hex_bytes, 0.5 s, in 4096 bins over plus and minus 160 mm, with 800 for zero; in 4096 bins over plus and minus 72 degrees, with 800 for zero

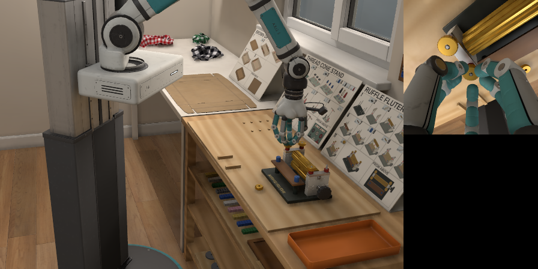R 307 657 1480, 0 100 0, -96 0 -28, 25, tips 0 -19 146, 17 -2 145, 14 14 146, -11 20 147, -16 -13 145. Base. Camera 792, 1 40 92, 100 -3 0

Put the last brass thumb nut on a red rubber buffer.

90098C709809805537B1F80076D7FD89A79E81783E8827F97A784A7EE75A8218087FD802801
